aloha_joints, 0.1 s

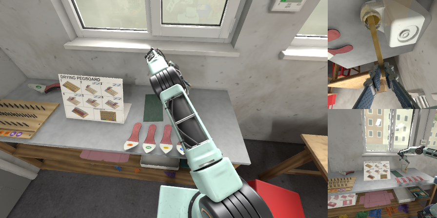R joints -31 71 -23 39 -22 89 113, 668 64 220, 1 -74 -68, 100 0 1, 13. Torso joints 404. Base. Head 6 49. Camera -2 143 758, 66 7 -75, 10 -99 0
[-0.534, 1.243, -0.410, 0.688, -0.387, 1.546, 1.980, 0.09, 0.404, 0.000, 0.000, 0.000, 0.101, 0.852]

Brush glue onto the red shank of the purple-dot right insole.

[-0.515, 1.222, -0.388, 0.749, -0.359, 1.474, 1.985, 0.07, 0.404, 0.000, 0.000, 0.000, 0.098, 0.850]
